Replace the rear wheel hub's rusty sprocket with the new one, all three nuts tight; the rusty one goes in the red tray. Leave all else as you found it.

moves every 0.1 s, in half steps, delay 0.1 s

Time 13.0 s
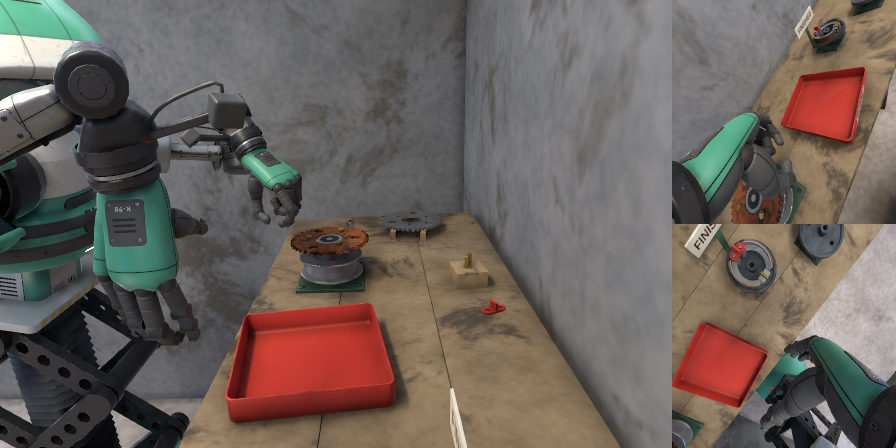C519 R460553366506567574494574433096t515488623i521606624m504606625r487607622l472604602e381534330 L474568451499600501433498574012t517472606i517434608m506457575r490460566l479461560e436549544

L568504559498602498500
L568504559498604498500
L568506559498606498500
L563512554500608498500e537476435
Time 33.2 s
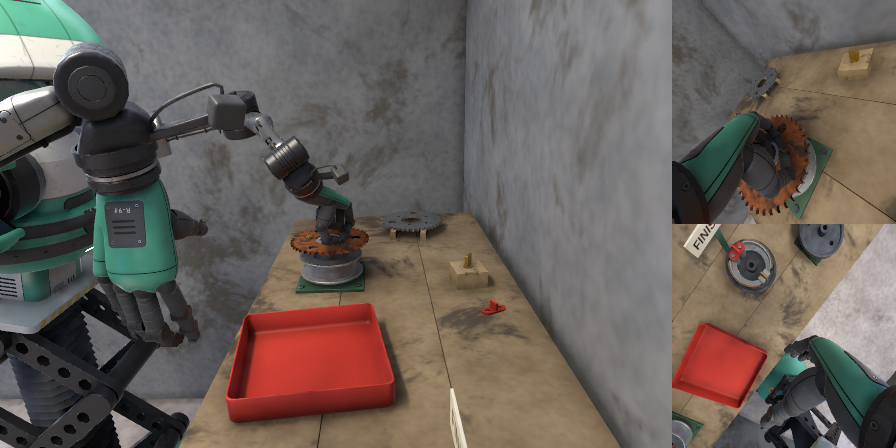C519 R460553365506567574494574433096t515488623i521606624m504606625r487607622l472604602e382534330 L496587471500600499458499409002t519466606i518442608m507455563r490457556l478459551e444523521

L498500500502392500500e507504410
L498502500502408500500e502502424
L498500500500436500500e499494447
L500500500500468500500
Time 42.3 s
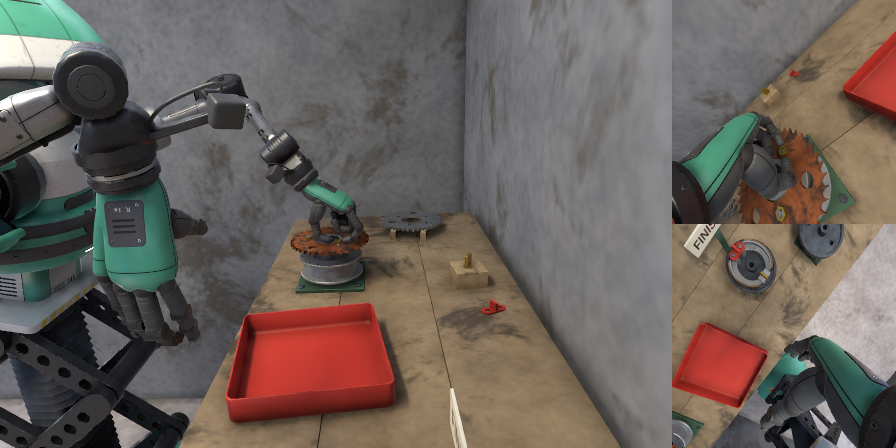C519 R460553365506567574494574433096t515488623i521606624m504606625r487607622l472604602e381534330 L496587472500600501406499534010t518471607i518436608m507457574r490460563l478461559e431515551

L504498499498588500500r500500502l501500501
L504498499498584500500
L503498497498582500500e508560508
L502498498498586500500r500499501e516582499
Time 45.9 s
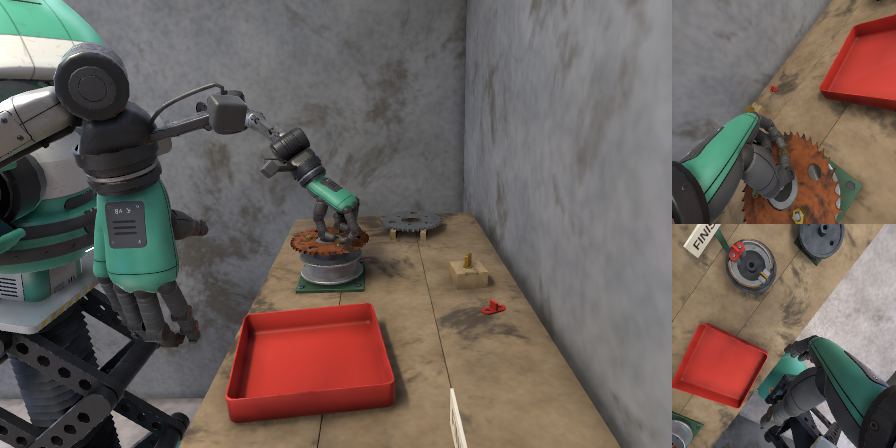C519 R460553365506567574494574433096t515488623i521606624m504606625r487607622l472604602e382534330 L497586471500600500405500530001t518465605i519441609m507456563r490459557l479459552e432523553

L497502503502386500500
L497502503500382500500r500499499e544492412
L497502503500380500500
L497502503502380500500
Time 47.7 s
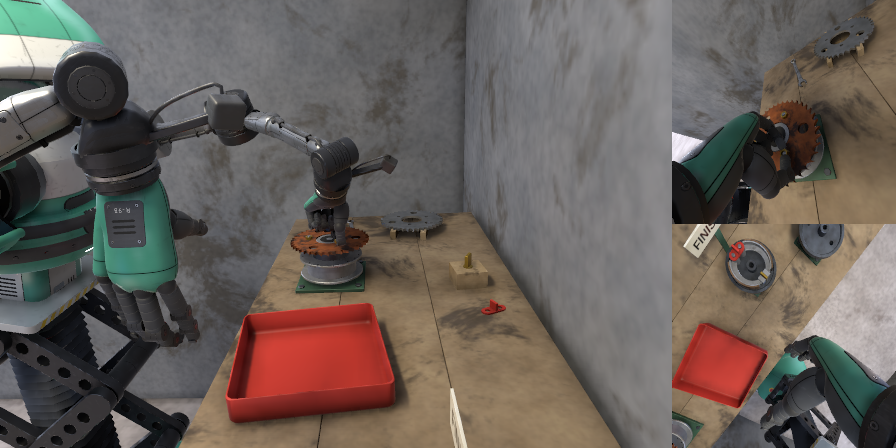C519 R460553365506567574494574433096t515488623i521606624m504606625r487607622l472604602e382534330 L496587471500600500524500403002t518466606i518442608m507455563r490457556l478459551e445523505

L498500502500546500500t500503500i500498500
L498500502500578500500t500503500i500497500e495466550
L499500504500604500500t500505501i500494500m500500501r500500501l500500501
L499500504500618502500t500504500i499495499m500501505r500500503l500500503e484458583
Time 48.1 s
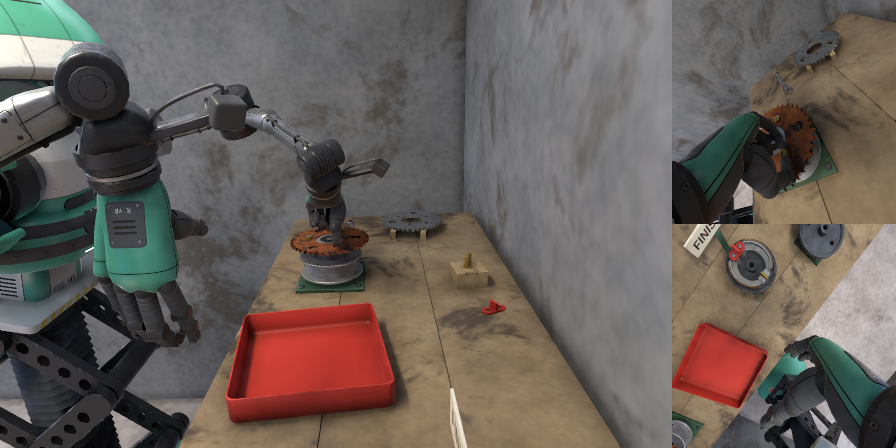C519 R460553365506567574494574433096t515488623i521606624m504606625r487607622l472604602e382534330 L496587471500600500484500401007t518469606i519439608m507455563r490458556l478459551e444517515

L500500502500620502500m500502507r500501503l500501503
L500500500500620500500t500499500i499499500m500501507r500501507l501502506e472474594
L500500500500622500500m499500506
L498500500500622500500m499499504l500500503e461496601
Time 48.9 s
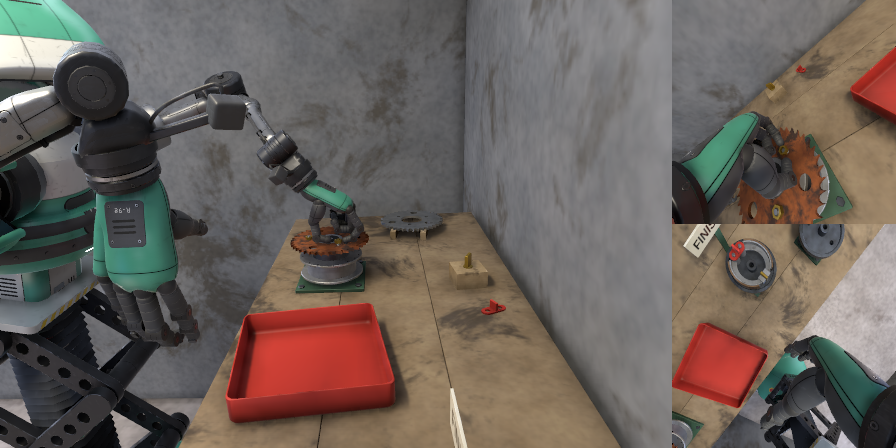C519 R460553365506567574494574433096t515488623i521606624m504606625r487607622l472604602e381534330 L496587472500600501403500526010t518471606i517435608m506457574r490459566l479461559e431514550

L504498499498586500500
L504500499498582500500
L503500497498582500500e508558508
L502498498498584500500e516580499
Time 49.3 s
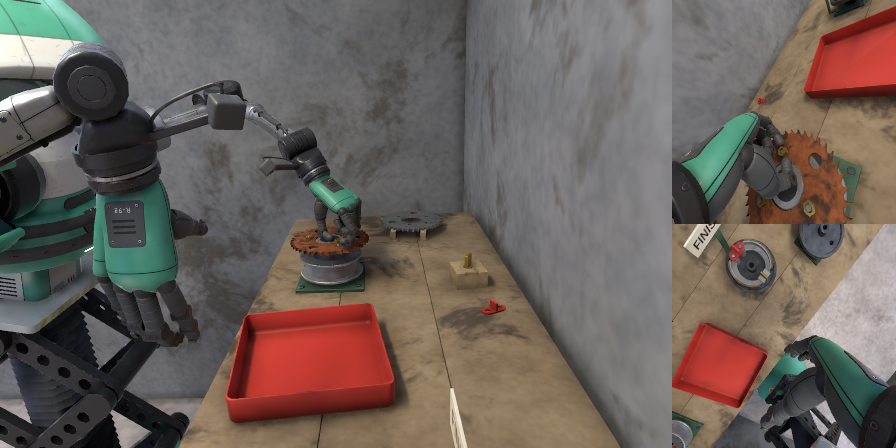C519 R460553365506567574494574433096t515488623i521606624m504606625r487607622l472604602e381534330 L497587471500600501435500576010t518471606i517435608m506457574r490459566l479461559e430522555

L500500500498588500500
L500498500500598500500
L502500498500612500500
L501498496500622500500
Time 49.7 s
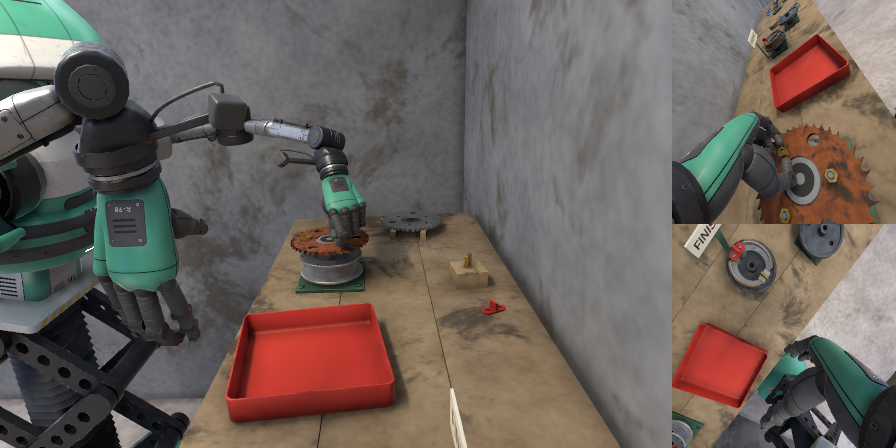C519 R460553365506567574494574433096t515488623i521606624m504606625r487607622l472604602e382534330 L497587472500600500484500599010t518471606i517435608m506457574r490459566l479461559e434532551

L501500496500624500500
L500500498502612500500e540498374
L498498498502592500500
L498496500502562498500
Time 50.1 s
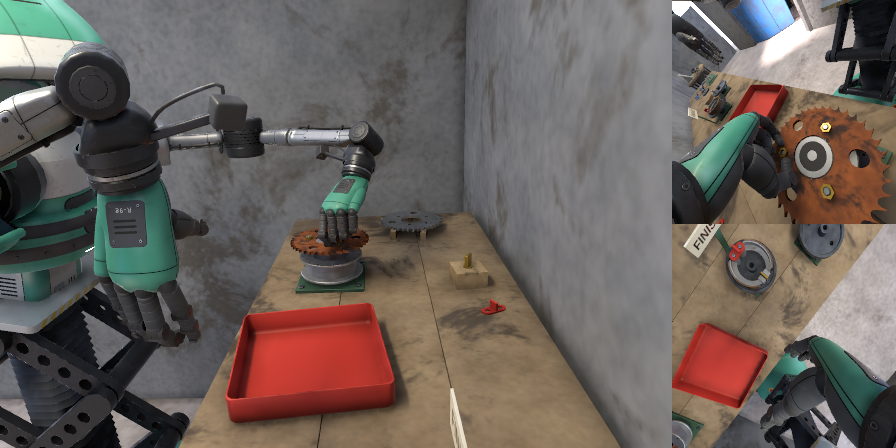C519 R460553365506567574494574433096t515488623i521606624m504606625r487607622l472604602e382534330 L497587471499600499567501574010t518471606i517435608m506457574r490459566l479461559e445536524

hold
L501500504504508499500
hold
hold
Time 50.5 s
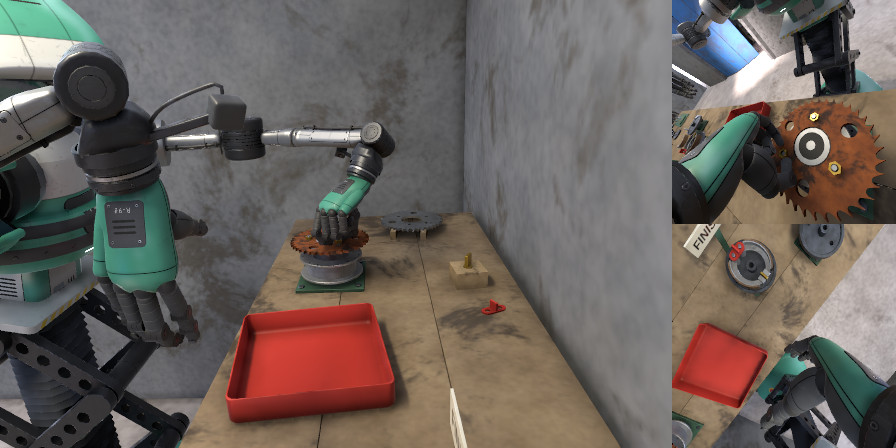C519 R460553365506567574494574433096t515488623i521606624m504606625r487607622l472604602e382534330 L496587471499600499581501559010t518471606i517435608m506457574r490459566l479461559e446536519

L500502500502492498500t500497500i501504500
L500504500500486498500t500495500i501505500
L500502502500486500500i501506500
L500500502500490500500i500506500
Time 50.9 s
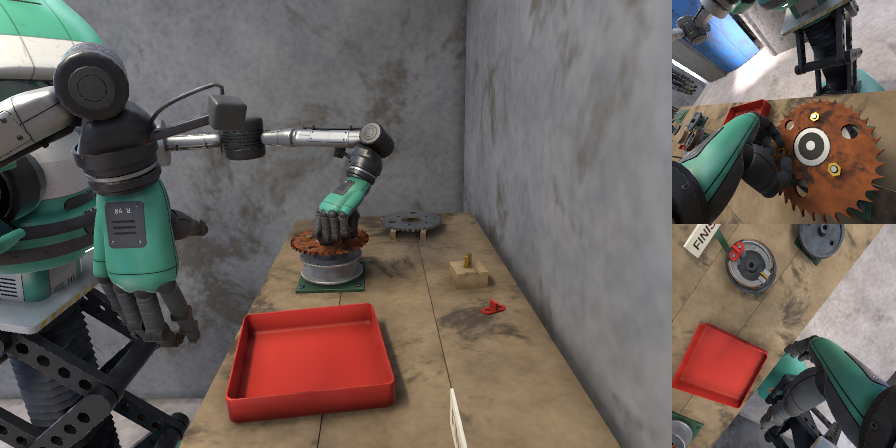C519 R460553365506567574494574433096t515488623i521606624m504606625r487607622l472604602e382534330 L496588471500600500578500563006t518469607i518438608m506457574r490459566l479461559e445536521

L500498500500490500500i500506500
L500500500500484500500t500502500i500501499
L500500500500464500500t500500498i501503497m500500499r500500499
L500500502500440500500t500497497i501505496m500500497r500500497l500500498e481498574
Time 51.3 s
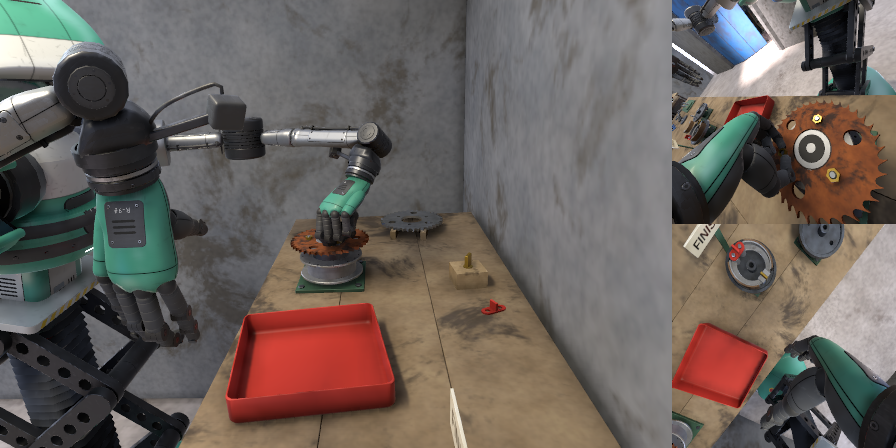C519 R460553365506567574494574433096t515488623i521606624m504606625r487607622l472604602e382534330 L496588471500600500570500571003t518468607i518441609m506457574r490459566l479461559e444537526

L501500504498412500500t500495497i501506497l501500497
L501500504498394500500m500500497r500500497e455490612
L499500504498386500500t501496499i501507498m500500497r500500497l501499497
L499500504498386500500m500500497e451468586
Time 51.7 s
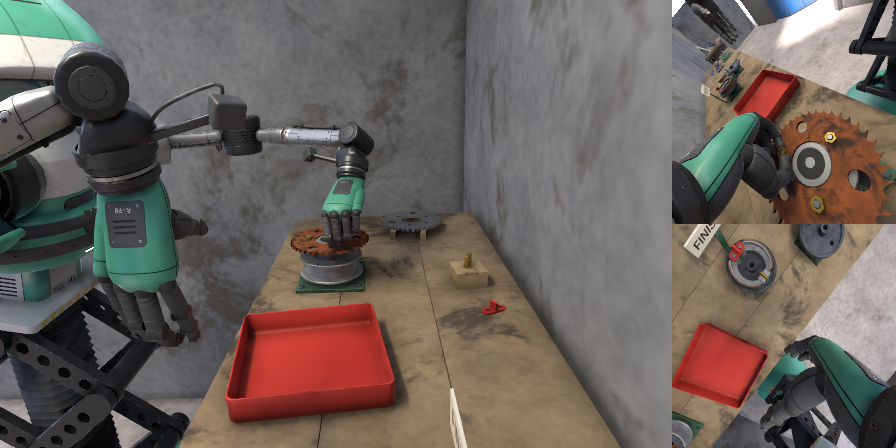C519 R460553365506567574494574433096t515488623i521606624m504606625r487607622l472604602e381534330 L497588471500600501516499599001t517466605i518442607m506457571r490459563l479461556e437535546

L498500502498396498500m500500497r500500497l500500498
L501500504498406498500m500500497r500500497l500500498e468448540
L499502504498414500500
L499502506500414500500t500496498i501506497m500500497r499499497l500499498
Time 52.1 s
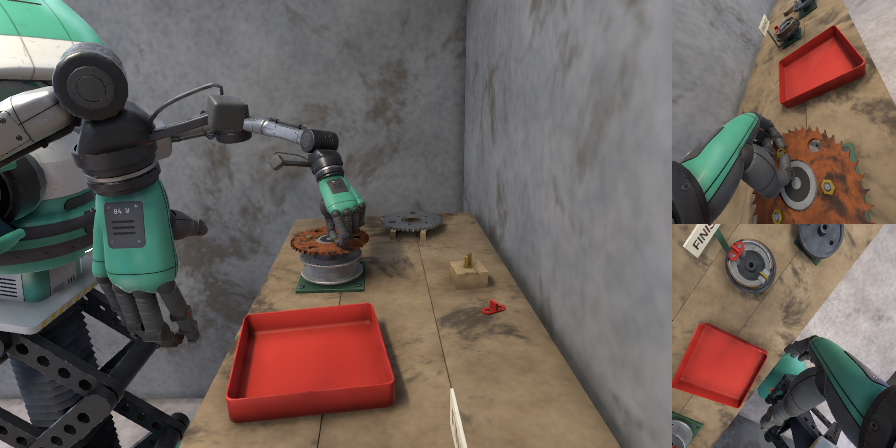C519 R460553365506567574494574433096t515488623i521606624m504606625r487607622l472604602e381534330 L497587471500600500448500586001t518466606i518443608m506457567r491459559l479460553e431526555

L500502508502414500500m500500497e496454493
L502502510502412500500e506462480
L502502510502406500500t500498499m500499498r500499499l500499499e515472468
L500502510502398498500e526480451
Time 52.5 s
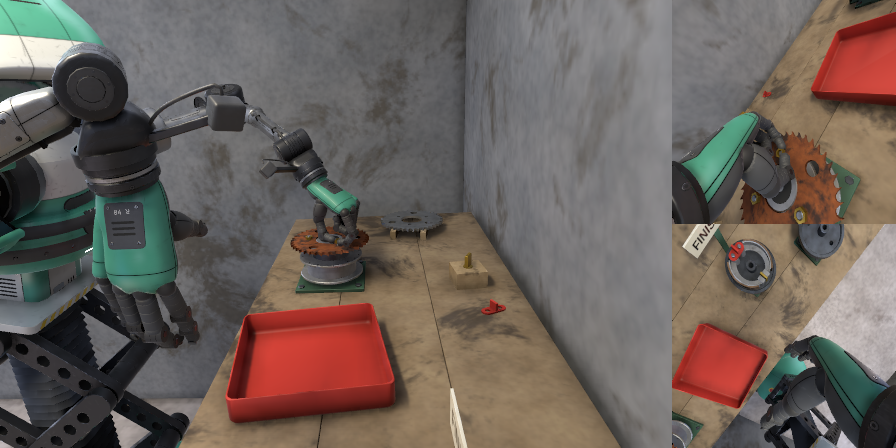C519 R460553365506567574494574433096t515488623i521606624m504606625r487607622l472604602e382535330 L496587470499600500409499542000t518464605i519443608m506457564r490459557l478459552e432518551

L498500511502388498500m500498499r500499499e533482435
L498500511502382498500r500499499e539488418
L496500509502380500500e539494407
L496500509502380500500i501506497e536506404
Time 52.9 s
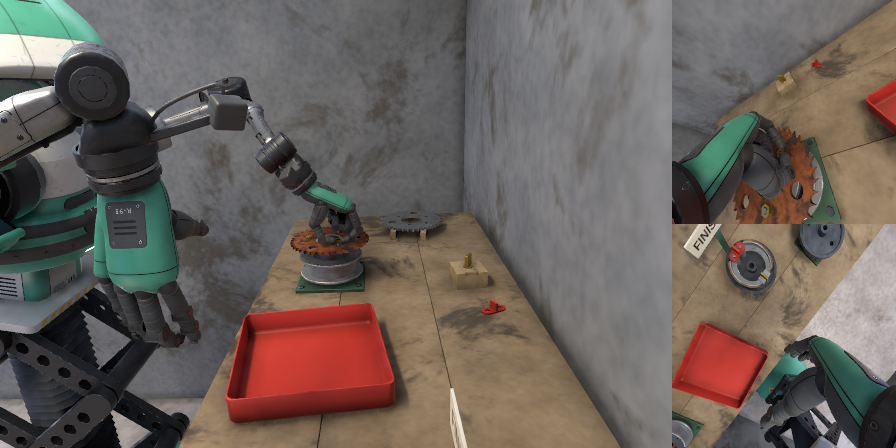C519 R460553365506567574494574433096t515488623i521606624m504606625r487607622l472604602e381534330 L497587471500600499403500477001t519465605i518443608m506455563r490458556l478458551e437516541

L495500507502380500500e530516405
L493498506502380500500t498497499
L493498504502380500500
L492498502500382500500e516538413
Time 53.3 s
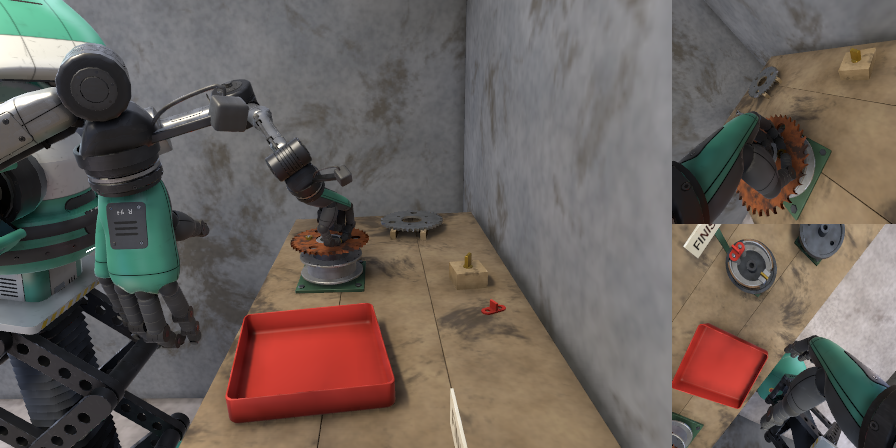C519 R460553365506567574494574433096t515488623i521606624m504606625r487607622l472604602e382534330 L497587471500600499460499408001t520466606i519444607m506455562r490457556l478458551e444521517

L494500501500382500500e505522413
L494500499500384502500e498516415
L494496499500400500500e496512427
L495498497500422500500e493508442
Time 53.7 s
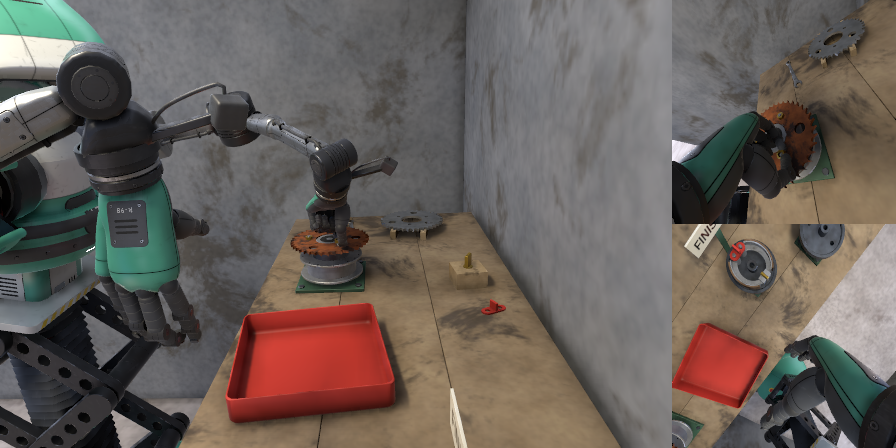C519 R460553365506567574494574433096t515488623i521606624m504606625r487607622l472604602e382534330 L496588472500600500539500408001t519466606i519445607m506455562r490457556l478458551e445525501

L495494497500454500500
L495492497t499494497i501505498
L497486497
L495486497500500500500e497486495
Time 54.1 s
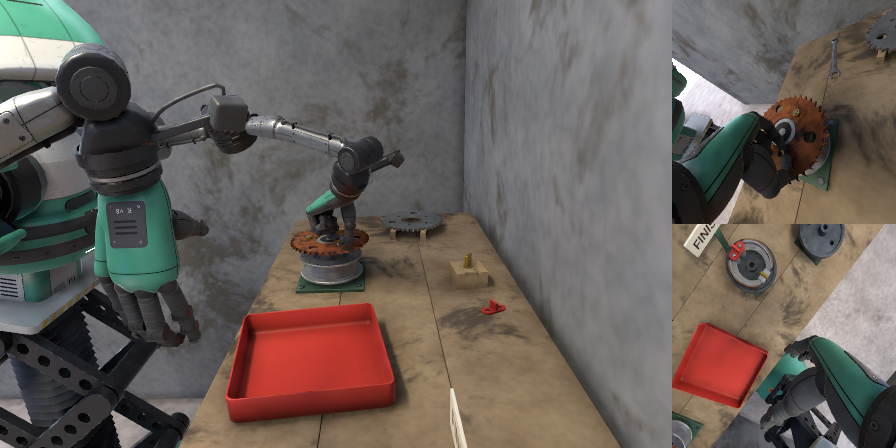C519 R460553365506567574494574433096t515488623i521606624m504606625r487607622l472604602e382534330 L496587472500600500563500422000t519465606i519446607m506455562r490457556l478458551e444525497

L495482497t500495498i501505498e496482493
L498482500t500497499i500503499e497482495
L500490500t500501502i500499502m500502512r500503510l501503509
Lt500498502i500500502
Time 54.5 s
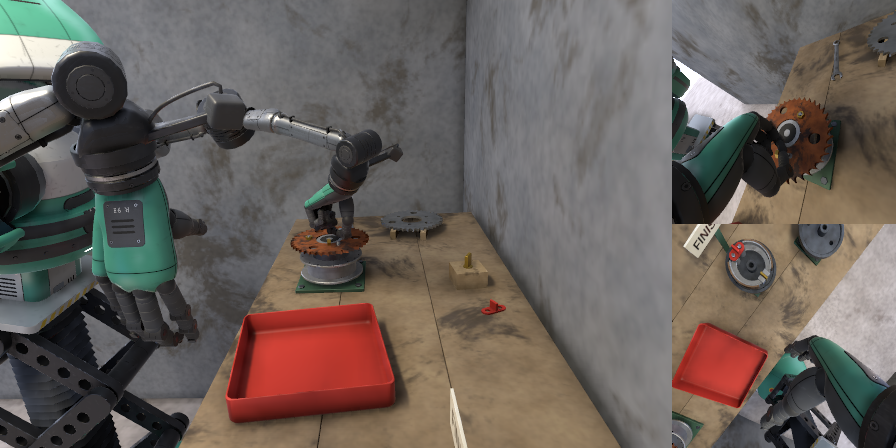C519 R460553365506567574494574433096t515488623i521606624m504606625r487607622l472604602e381534330 L496584471500600500563500422000t518461604i520449606m506455563r490457556l478458551e443522496

Lt500497502
Lt500500501i499496501m500500502r500500502l500500502
Lt500506500i499491500m500500501r500499501
L500496500t500511500i498487500
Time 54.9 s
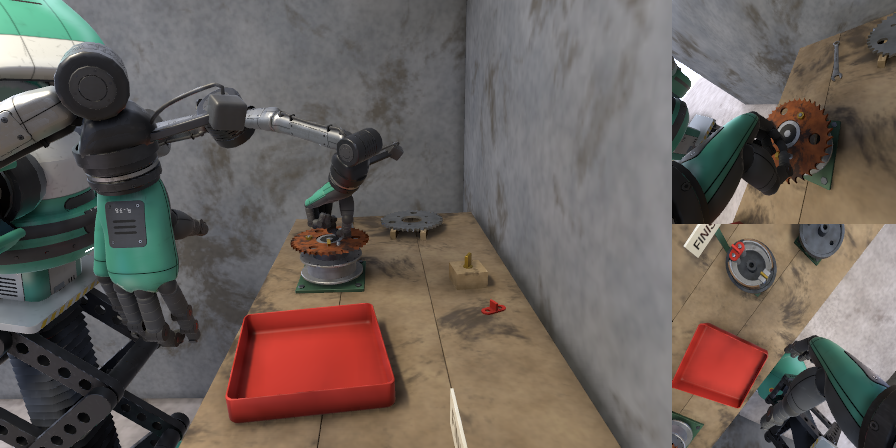C519 R460553365506567574494574433096t515488623i521606624m504606625r487607622l472604602e382534330 L496584471500600500563500422000t518461607i519446608m506457574r490460566l479461560e443522496

L500494500
hold
Lt500502500
hold
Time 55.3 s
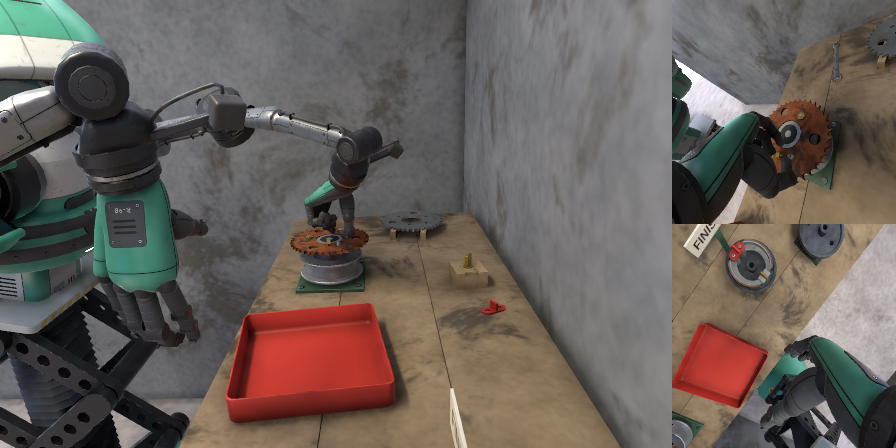C519 R460553365506567574494574433096t515488623i521606624m504606625r487607622l472604602e382534330 L496583471500600500563500422010t518471607i517435608m506457575r490459566l479461560e443522496

L498500500500508500500
L498502500500520500500
L498502502500552500500
L499502504502588500500
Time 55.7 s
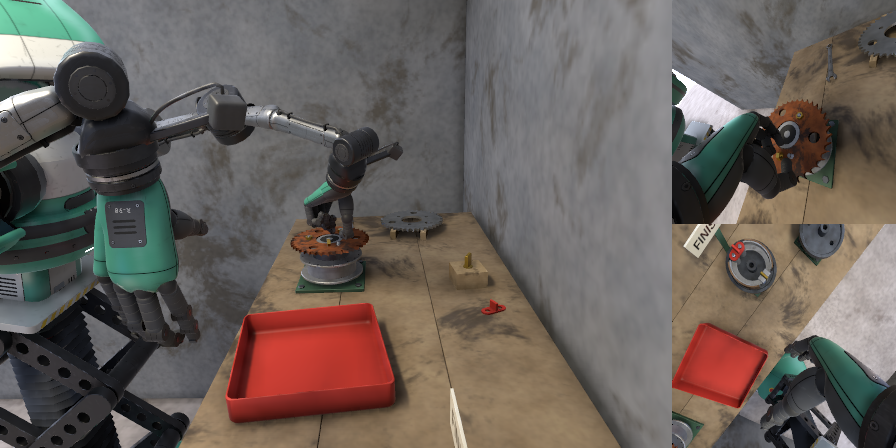C519 R460553365506567574494574433096t515488623i521606624m504606625r487607622l472604602e382534330 L496584471500600500549500413011t518471607i517435608m506457575r490459566l479461560e443519499

L498500502502612500500
L498502502500618500500
L498502502500620502500
L499504504502620502500
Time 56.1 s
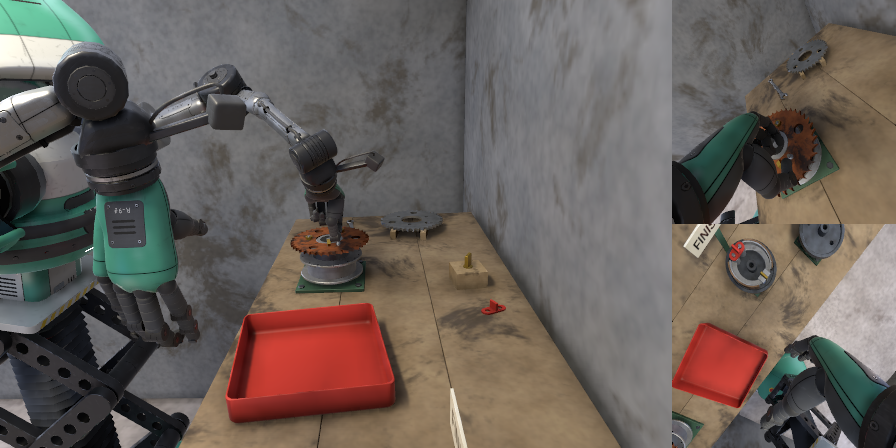C519 R460553365506567574494574433096t515488623i521606624m504606625r487607622l472604602e382534330 L496584471500600500471500404011t518471607i517435608m506457575r490459566l479461560e441508513

L498504502502620500500e477466589
L498506502500620500500
L498504500500620502500e469488599
L498506502500618502500
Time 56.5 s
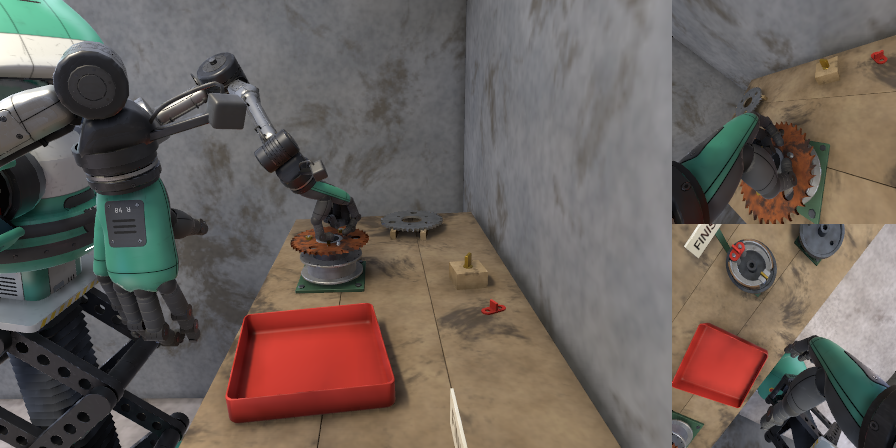C519 R460553365506567574494574433096t515488623i521606624m504606625r487607622l472604602e381534330 L496584472500600500414500449011t518471607i517434608m506457575r490459566l479461560e438504527

L500506500500618500500
L500506500498616500500e471544592
L502506500498606500500
L502508502498590500500
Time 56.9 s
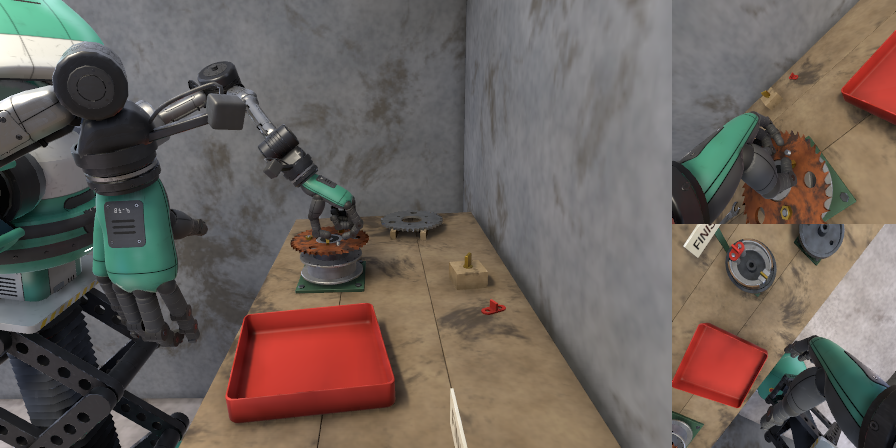C519 R460553365506567574494574433096t515488623i521606624m504606625r487607622l472604602e382534330 L496585471500600500407500536010t518471606i517434608m506457575r490459566l479461560e430510549

L504508501500580500500t499502501
L502508500500578502500
L502508500498578502500e508578519
L502508500498580502500t500502502e518600506
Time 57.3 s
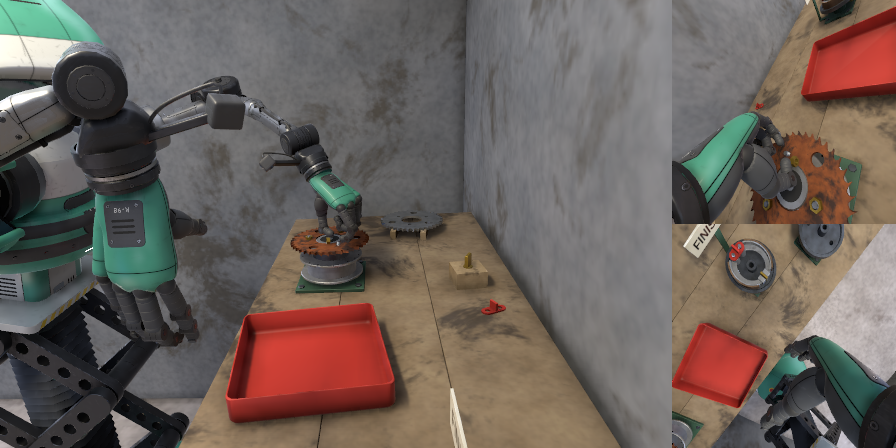C519 R460553365506567574494574433096t515488623i521606624m504606625r487607622l472604602e382534330 L496585471501600501435500576010t517471605i517434608m506457575r490459566l479461560e430515553

L500508502498578502500e519598494
L498506500498574502500e523568476
L498502498498558502500t501500500
L499500496498532500500t500499499
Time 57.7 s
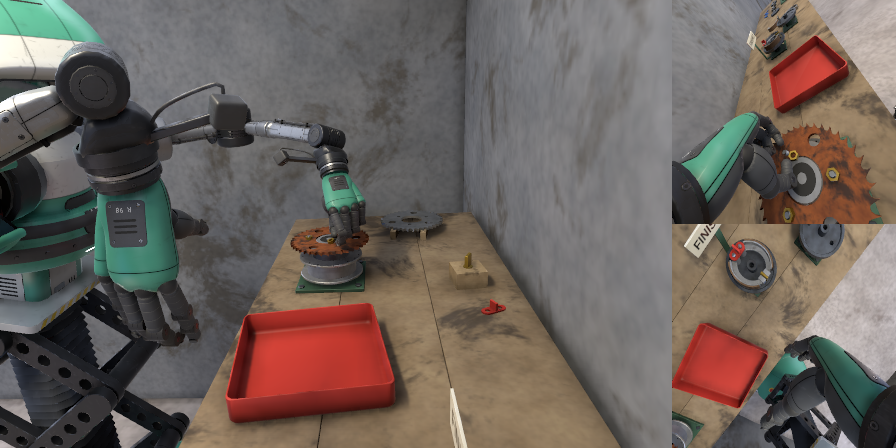C519 R460553365506567574494574433096t515488623i521606624m504606625r487607622l472604602e382534330 L497586472500600500486500599012t517473607i517434608m506457575r490459566l479461560e434534551

L500500498500510500500t500499499
hold
hold
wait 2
L495488503500502500500t500499500
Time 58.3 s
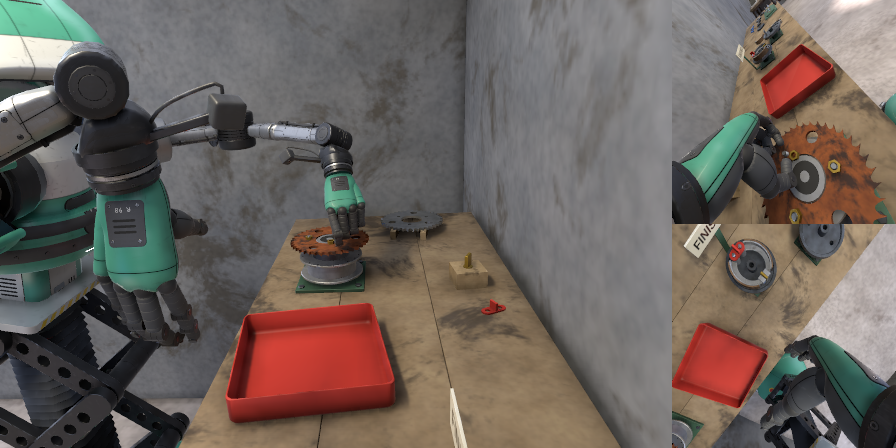C519 R460553365506567574494574433096t515488623i521606624m504606625r487607622l472604602e382534330 L497586471500600500490500600011t517472606i517434608m506457575r490459566l479461560e435534550

L489480506500506500500
L484486510500508500500
L482502510500508500500
L487506507
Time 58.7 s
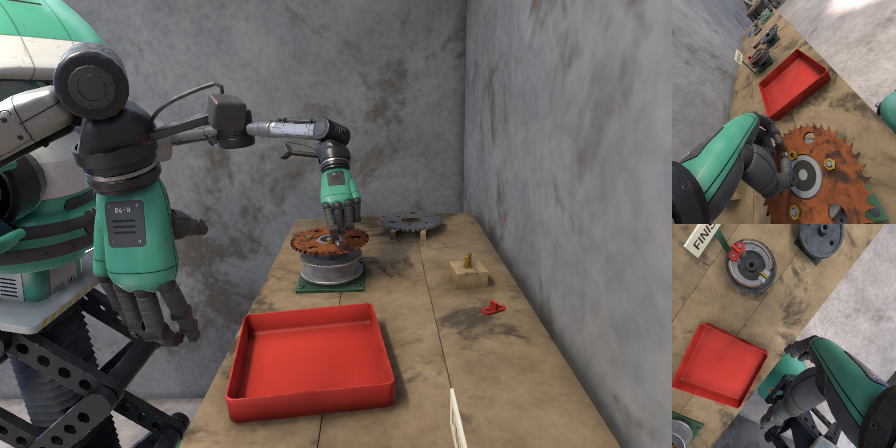C519 R460553365506567574494574433096t515488623i521606624m504606625r487607622l472604602e382534330 L494584473501600500495500600010t517471606i517434608m506457575r490459566l479461560e434534552

hold
hold
hold
L498502502500502500500
L498506502
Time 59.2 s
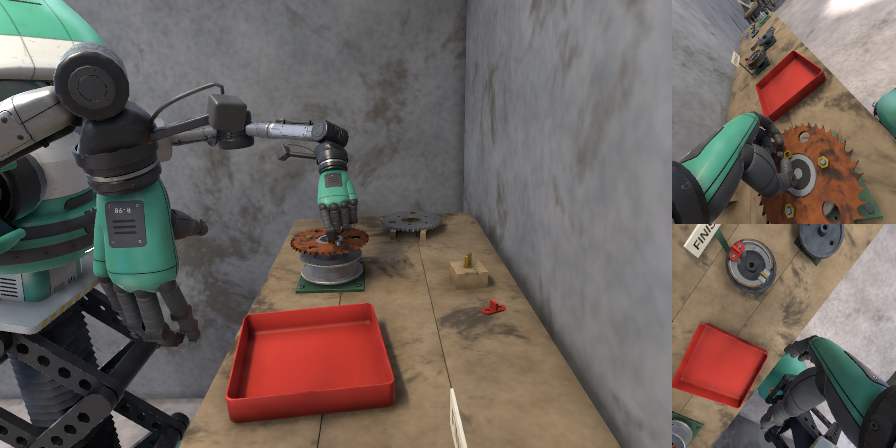C519 R460553365506567574494574433096t515488623i521606624m504606625r487607622l472604602e382534330 L493585473500600500496500600010t517471606i517434608m506457575r490459566l479461560e433534553

L497510503
L496512501
L496512501
L498512500
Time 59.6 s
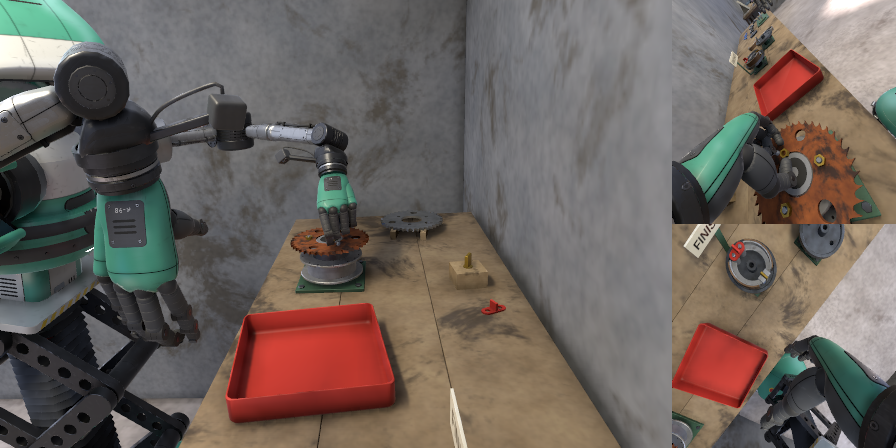C519 R460553365506567574494574433096t515488623i521606624m504606625r487607622l472604602e382534330 L493587474500600500496500600010t517471606i517434608m506457575r490459566l479461560e433535553

L500512500
L500512500
L500498500
Li500500501
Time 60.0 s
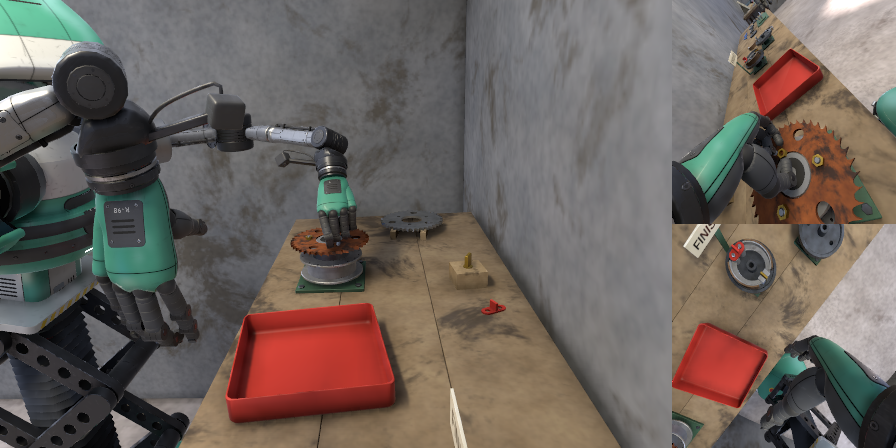C519 R460553365506567574494574433096t515488623i521606624m504606625r487607622l472604602e382534330 L493588473500600500496500600010t517471606i518435607m506457575r490459566l479461560e433536553

hold
L498500500
hold
hold
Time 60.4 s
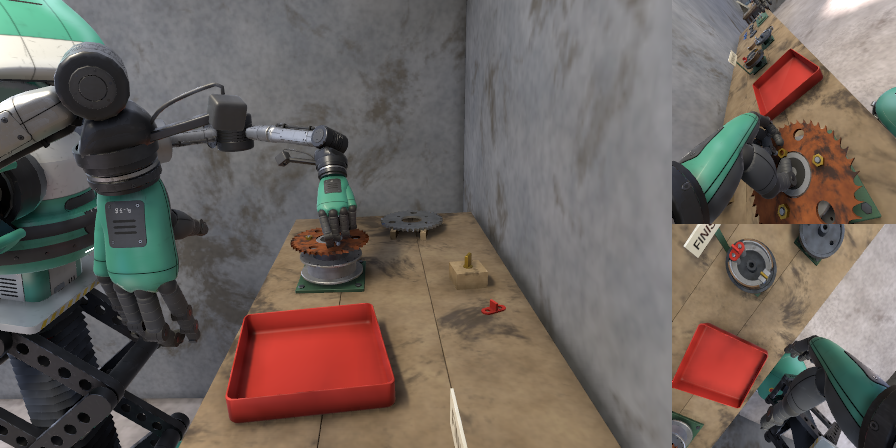C519 R460553365506567574494574433096t515488623i521606624m504606625r487607622l472604602e382534330 L493588474500600500496500600010t517471606i518435608m506457575r490459566l479461560e433536553

L502500500t500495500i500505500
L503500497500498502500
L503502497i500505500
L502502500500500500500i500505500
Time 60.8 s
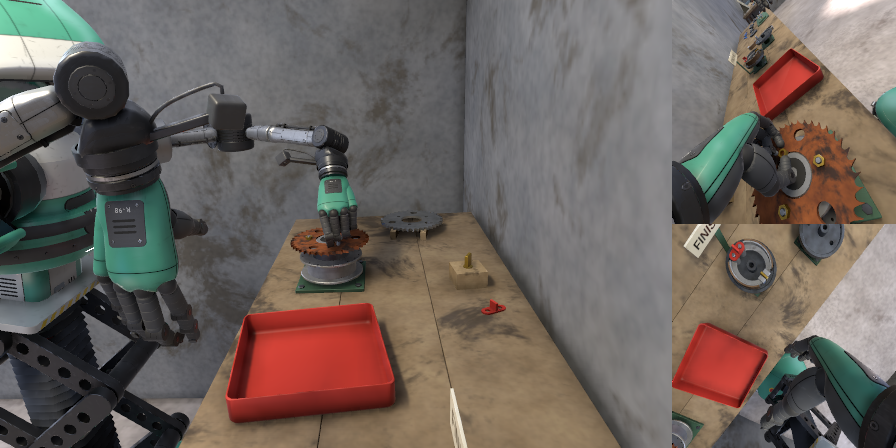C519 R460553365506567574494574433096t515488623i521606624m504606625r487607622l472604602e382534330 L493588473500600500496500600003t517467606i518440608m506457575r490459566l479461560e433536552

L500502500500502500500t500499500i500505500
L500502502500502500500t500502499i500501499m500500499
L500504502t501499498i501502498m500500498r500500498l500499498
Lt501496497i501503497m500500497r500500497l501500497
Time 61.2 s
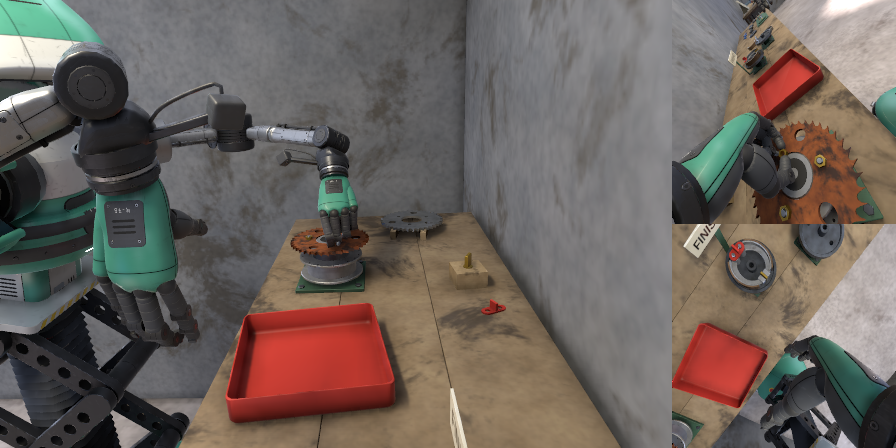C519 R460553365506567574494574433096t515488623i521606624m504606625r487607622l472604602e382534330 L493588473500600500497500600003t517468606i518442607m506457574r490459566l479461559e434536552

Lt501495498m500500497r500500497l501500497
Lt500495498i500505498m500500497r500500497l501499497
L498498500m500500497r500500497l501500497
L500492500m500500497r500500497l500500498
